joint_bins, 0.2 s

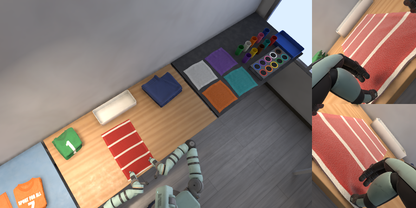R joints 93 60 -59 139 95 -123 134, 484 -99 826, 5 0 -100, 100 5 5, 28, tips 13 19 104, 18 60 105, 3 60 105. L joints 91 56 -56 136 93 -121 127, 492 82 827, 5 -1 -100, -99 14 -5, 25, tips 13 -20 104, 17 -57 105, 4 -60 105. Torso joints 80. Base. Camera 318 119 2662, 28 -28 -92, -61 -79 5

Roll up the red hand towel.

123 126 125 129 116 126 131 46 128 133 127 128 125 128 128 127 128 123 127 126 129 117 128 129 69 128 128 128 128 128 128 128 128 128 128 128 128 128
